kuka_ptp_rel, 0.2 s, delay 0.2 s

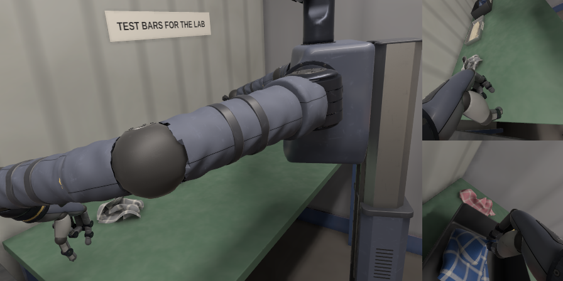R joints 58 74 -79 49 41 -79 107, 348 -838 98, -15 -27 -95, -46 -83 31, 0, tips 11 36 125, 18 50 125, 6 45 63, -11 43 56, -22 42 51. L joints 86 57 -100 64 132 -78 -89, 544 367 134, -7 0 -100, -2 100 0, 21, tips 15 -22 124, 15 -73 125, 6 -43 74, -10 -40 66, -21 -39 59. Torso joints 730. Base. Camera 82 809 530, 29 -90 -31, -96 -28 -9

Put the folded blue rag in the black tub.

R: PTP_REL {A1 -0.41, A2 -1.51, A3 -0.22, A4 -0.15, A5 -0.67, A6 -1.61, A7 1.71}
L: GRIP(21.5)
